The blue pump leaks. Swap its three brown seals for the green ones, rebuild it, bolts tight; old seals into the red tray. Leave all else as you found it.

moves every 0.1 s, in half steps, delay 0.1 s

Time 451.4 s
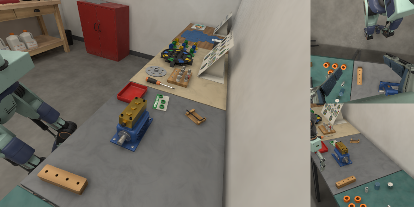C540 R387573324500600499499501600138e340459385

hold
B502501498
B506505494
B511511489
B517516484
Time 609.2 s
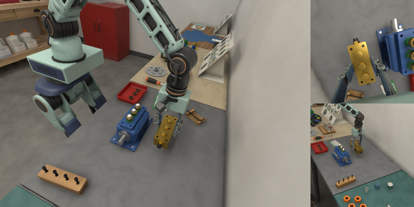C540 R520612350500600500407500537055e458493388

R465448515
R461448517
R459446517
R459448517e466462527
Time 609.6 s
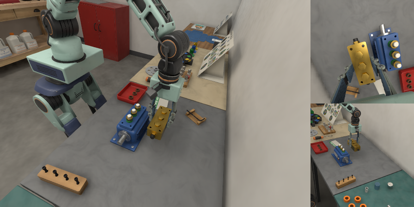C540 R513603353500600500407500537055e451484391

R459448517e466464529
R457448517
R455448517
R453454517
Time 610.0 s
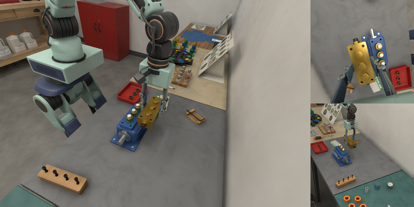C540 R504594357500600500407500537055e443476397

R449466522
R445476522
R447488522
R455498517
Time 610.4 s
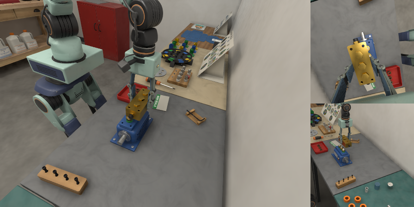C540 R493589361500600500407500537055e434469403

R469508512
R484508507
R494502502
R498494502
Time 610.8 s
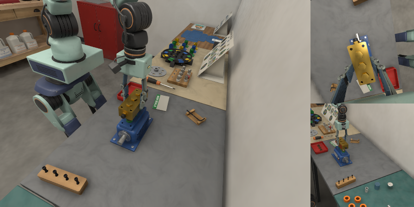C540 R487593363500600500407500537055e431468405

hold
hold
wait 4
R496494500
R496498500
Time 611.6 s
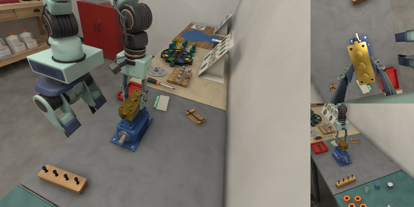C540 R487593363500600500407500537055e431468404

R496506500502500498500
R498510500
R498512500
R500510500
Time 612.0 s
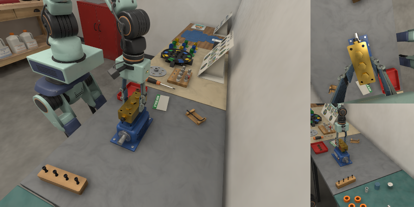C540 R486597363501600501407500537055e432469403

R500512502
R498512502
R498510500
R498506500
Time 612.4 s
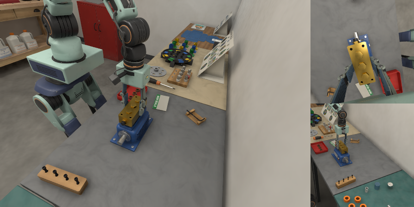C540 R487601363501600501407500537055e434470401

R498506500
R498504502
R498504502
hold
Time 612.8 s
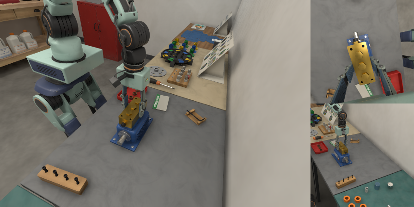C540 R487603363500600501407500537055e436471400

R498504502500500500500
hold
R500490500
hold
hold
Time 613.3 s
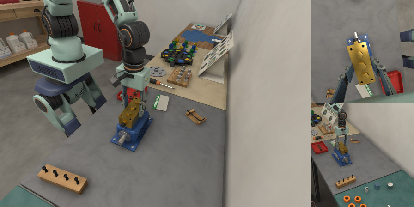C540 R487603363500600501407500537055e436471400

hold
R500490500
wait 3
R498490500500500500512
R498500500
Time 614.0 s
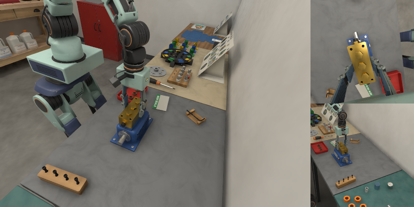C540 R487603363500600501407500537056e436471400

R498504502
hold
hold
R498494502
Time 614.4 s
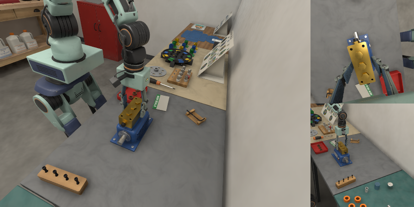C540 R487603363500600501407500537068e436471400

R498484500
R500468500
R500452500
R489450493500504500500
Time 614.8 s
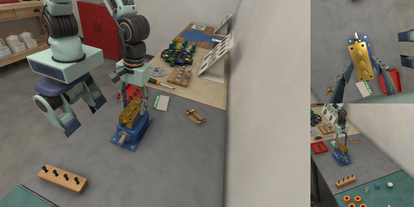C540 R487598363500600501407500537068e434470401

R474462480500508500500
R453478459500514500500
R434492441500520500460
R419500428500526502460
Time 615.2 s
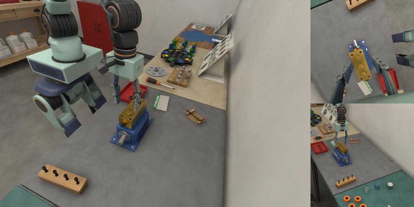C540 R479591357501600500410501544068e428467404

R412506424500528502460
R414518426500526500460
R417530428498524500500
R419540428498526502500
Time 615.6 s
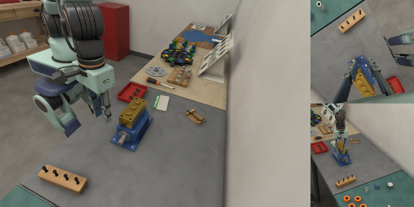C540 R462593343501600501420500560035e423467399

R421544430500526502500
R423546431498524500500
R421548434498524500500
R423548433498524500500
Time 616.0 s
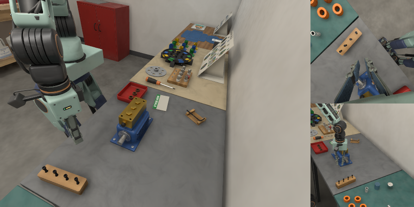C540 R442604325500600500434500576021e422472388

R429546437498522500500
R442540448498518500500
R461532465500512500500
R479520481500506502500
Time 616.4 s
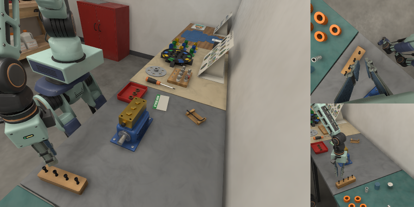C540 R428613313501600500447500585021e419480375

R494508494498502502500
hold
hold
hold
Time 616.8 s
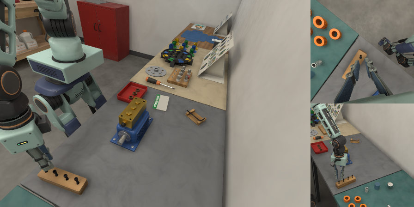C540 R426615312500600500448500585021e419482372

hold
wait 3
R489504491
R479510481
R483516487
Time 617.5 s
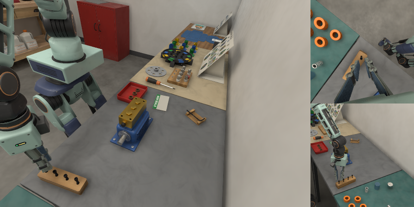C540 R425616310500600500448500585021e418482372

R494518496
R500514500
R500510500
hold
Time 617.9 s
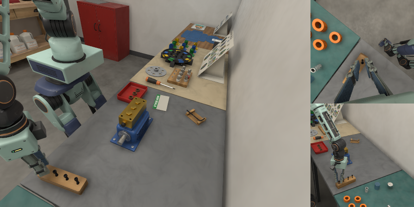C540 R423619309500600500448500585021e417484369

hold
R500500500500500500486
hold
hold
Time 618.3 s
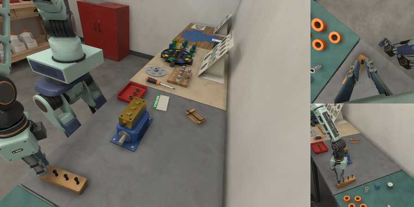C540 R423619309500600500448500585017e417485369

hold
hold
hold
R500500500500500500497
hold
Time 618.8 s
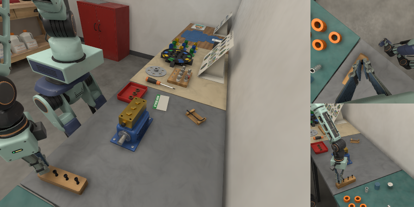C540 R423619309500600500448500585009e417485369

hold
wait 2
R500478500
R500456500
R500440500
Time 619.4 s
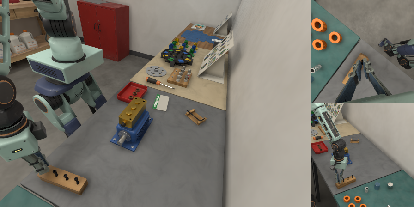C540 R423618309500600500448500585008e417484370

R502436502
R515440513
R532448530
R556456552
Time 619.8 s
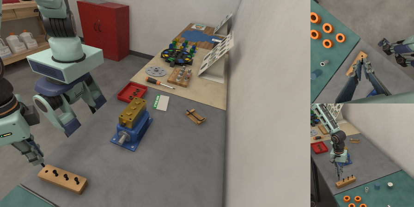C540 R424604310500600500448500585008e416477377

R575458567
R586456576
R586458578
R586460580
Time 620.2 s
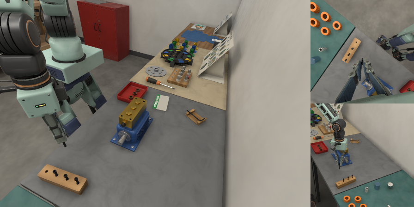C540 R439594324500600499448501585008e419470390

R588458580
R588458578
R588462582
R588472580
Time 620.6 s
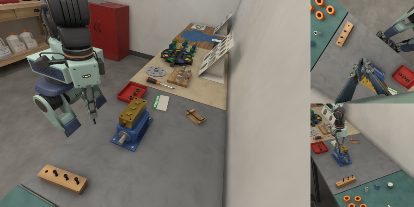C540 R459585341500600499448501585008e421465403

R590482580
R590492580
R592498584
R588502580
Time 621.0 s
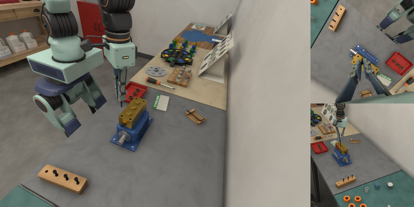C540 R479581359500600499448500586008e424464410

R579504568
R556512550
R534518532
R517512515
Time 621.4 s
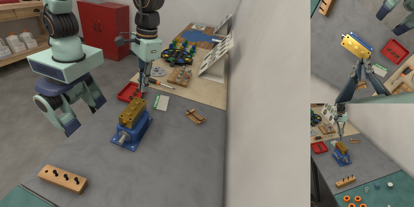C540 R496582374500600500448500586008e431466411

R504504504
hold
hold
R494506496
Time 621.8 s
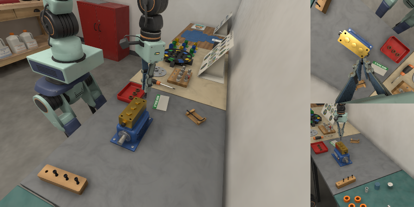C540 R498584376500600500448500586008e432466411

R488512495
R490514497
R498510498
R500510500
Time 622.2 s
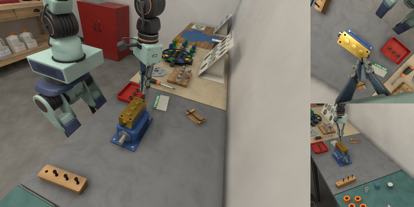C540 R496586375500600500448500585008e432466411

R498508500
hold
hold
hold
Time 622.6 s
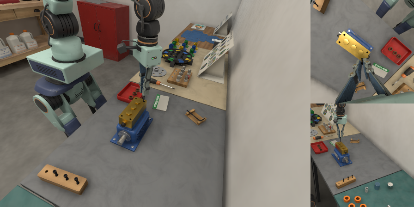C540 R496587375500600500448500585008e433467410

R500516500
R500528498
R500528498
R500518500
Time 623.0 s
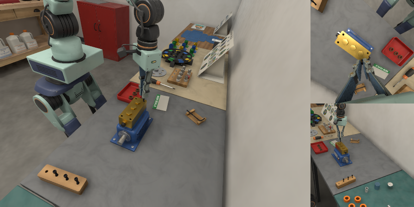C540 R496591375500600500448500585008e434468409

R500510500
hold
hold
hold
R500500500500500500511
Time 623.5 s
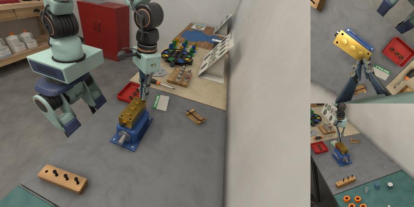C540 R496593375500600500448500585008e435468408

hold
hold
hold
R500506500
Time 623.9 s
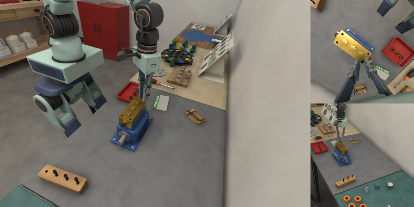C540 R496593375500600500448500585020e435468408

R500520500e514506501
R502524498500492500500
R506514496500476500500
R513504491500492500493
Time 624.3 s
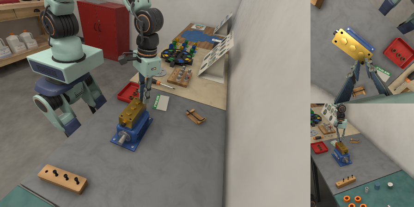C540 R496597375500600500444500583020e438469408

R525500492500534500500
R522500504498530500500
R509500519498480496500
R485498519498474496500
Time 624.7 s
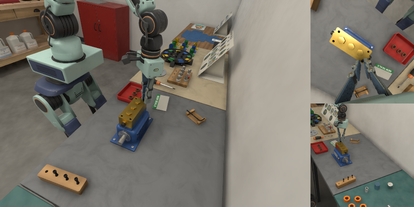C540 R499597376499600500451499587013e440471408

R463498511500520498500
R468500494
R483502481502482504500
R511500481502474504500
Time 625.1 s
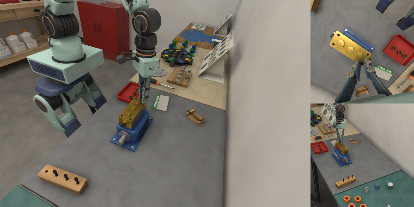C540 R496597376502600499453501588014e437469409

R535500487500520502500
R532500504500526500500
R518500521498480496500
R488500523498476496500
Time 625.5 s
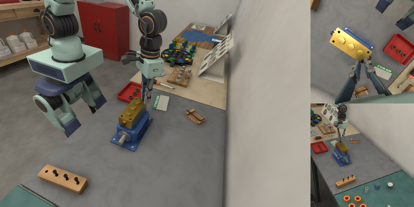C540 R499597376499600501450499587013e440471407

R463500513500522498500
R466500494500526502500
R485500481502480504500
R511500479502476504500
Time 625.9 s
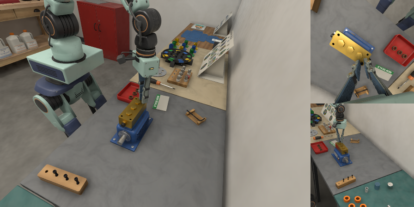C540 R495597375501600499450501587014e437469409

R535500485502520502500
R532500504500526500500
R518500523498482496500
R494500527498476496500
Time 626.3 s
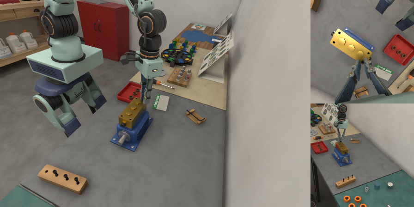C540 R498597376499600501450499587013e440471407

R463500515500522498500
R464500497500528500500
R483502481502480504500
R511502479502474504500
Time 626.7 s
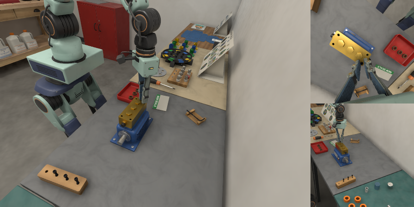C540 R495597375502600499450502587014e436468409

R537500485502522502500
R532500502500528500500
R518500521498482496500
R488500525498476496500
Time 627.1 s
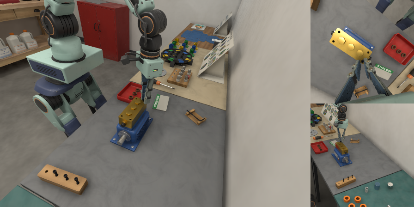C540 R498597376499600501450499587013e440471407

R463500517498522500500
R464500497500528502500
R483502481504482504500
R510502477504476504500
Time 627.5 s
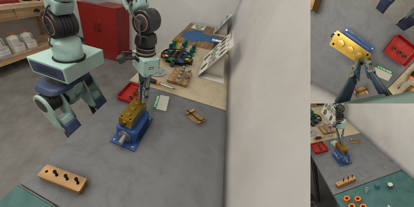C540 R495597375501600499450502587014e436468409

R537502485502522502500
R532502502498526500500
R518500523496482496500
R490500525498476496500
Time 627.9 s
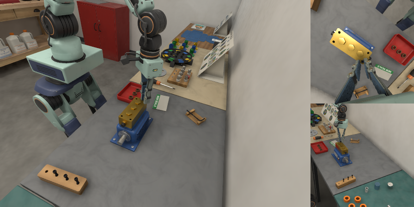C540 R498597376499600500450499587013e440471407

R463500517500522498500
R459500509502544502500
R467502512504528504500
hold
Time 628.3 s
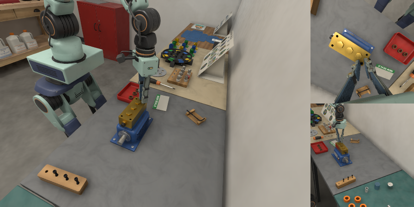C540 R495597376502600498459503591015e436468410

hold
R496502498504470506500
R509502481504448506500
R527500482504490504500
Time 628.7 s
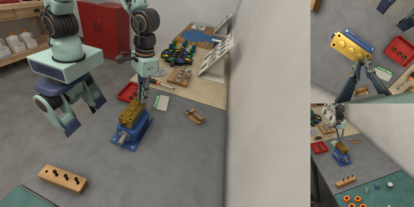C540 R495597375501600499447501585013e436468409

R537500491500534502500
R527500512498508498500
R504500526498468494500
R476500522500496496500
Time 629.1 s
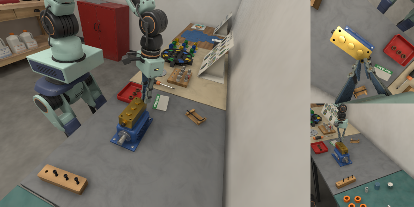C540 R499597376499600500446500584013e440471408

R460500507500536500500
R473502490502508504500
R494502476502468504500
R523500480502496502500
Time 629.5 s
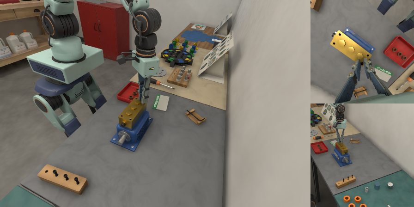C540 R495597375501600499446501584013e437469409

R539500491500536502500
R527500512498508498500
R504500526498468494500
R476500522500496496500
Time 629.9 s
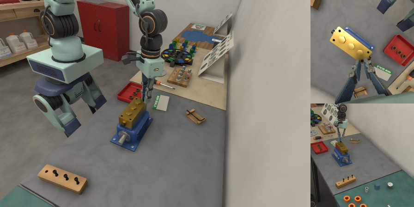C540 R499597376499600500446500584013e440471407

R462500507500534500500
R473502490502508504500
R496502478502468504500
R525502480502494502500
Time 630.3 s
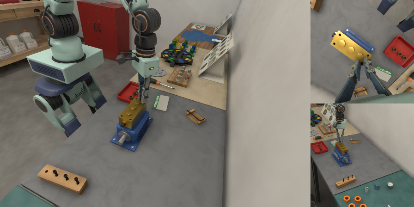C540 R495597375501600499446501584013e436469409

R539500491502536502500
R525500512500508498500
R508500529498468494500
R476502522498496498500
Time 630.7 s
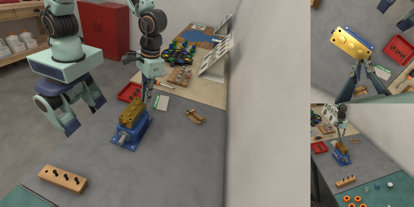C540 R499597376499600500446499584013e440471407

R460500507500538500500
R468500494502524502500
R481498485502490504500
R497490490502484504500
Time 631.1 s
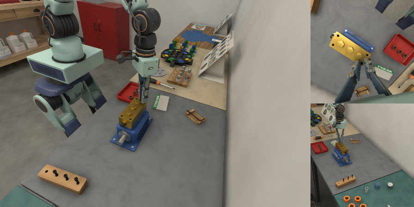C540 R495597375502600499453502588013e436468409

R500480494502494504508
R487472485500496502500
R472474470500490500500
R450484447500482500500
